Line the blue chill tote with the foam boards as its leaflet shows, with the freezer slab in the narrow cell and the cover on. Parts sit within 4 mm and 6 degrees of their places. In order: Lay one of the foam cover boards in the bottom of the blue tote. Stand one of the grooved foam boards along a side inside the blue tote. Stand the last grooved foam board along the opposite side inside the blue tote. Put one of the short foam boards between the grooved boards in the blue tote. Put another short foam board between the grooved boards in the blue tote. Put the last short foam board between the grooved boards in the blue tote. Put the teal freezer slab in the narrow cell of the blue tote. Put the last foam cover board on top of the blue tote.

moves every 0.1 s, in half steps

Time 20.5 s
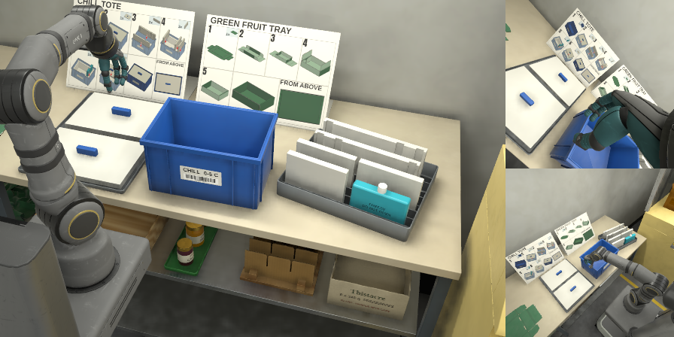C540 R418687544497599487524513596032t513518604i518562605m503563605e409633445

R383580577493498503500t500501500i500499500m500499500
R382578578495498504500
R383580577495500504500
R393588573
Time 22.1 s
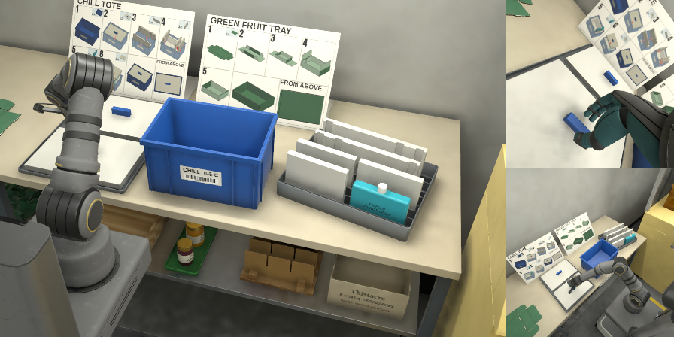C540 R387745564496598481523519595030t513518604i518561605m503561605e424651492

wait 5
R503498499
hold
hold
R503514502500502500500
R503528502
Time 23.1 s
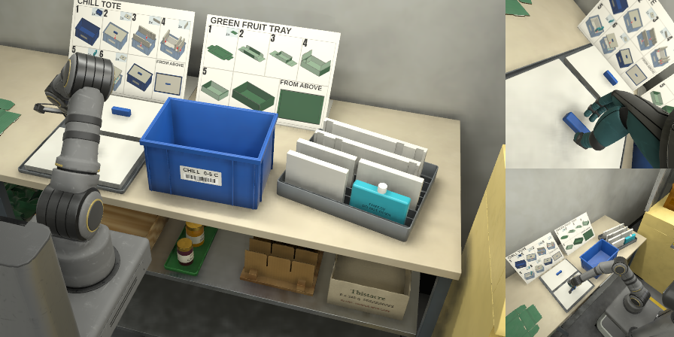C540 R387745564496598481523519595030t513518604i518561605m503561605e424652492

R503540502
R503538499
R503528499
hold
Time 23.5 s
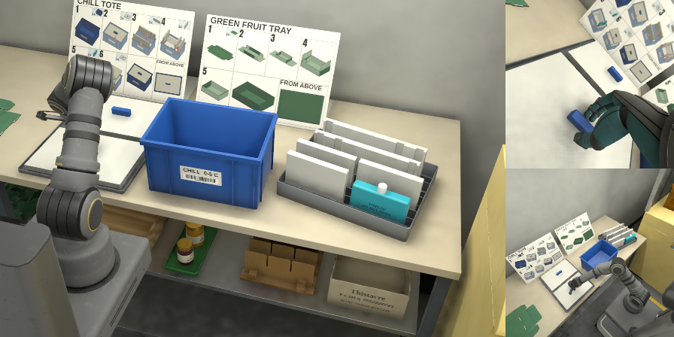C540 R387751564496598481524519595030t513518604i518561605m503561605e423654495

hold
hold
hold
Rt500509500i501495500m500495501
Rt501515498i501490498m500490497
